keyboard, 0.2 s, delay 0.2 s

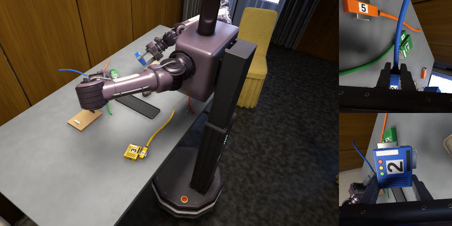R -117 807 1211, -75 59 -28, 54 81 25, 59. L -299 849 1070, -4 60 80, 8 -80 60, 18. Base. Camera 930, 4 71 70, 100 -6 0

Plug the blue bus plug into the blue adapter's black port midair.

R> d11 r10 s36 k5 q7 j8 x10 L> d39 f4 w18 i9 e12 l3 x17
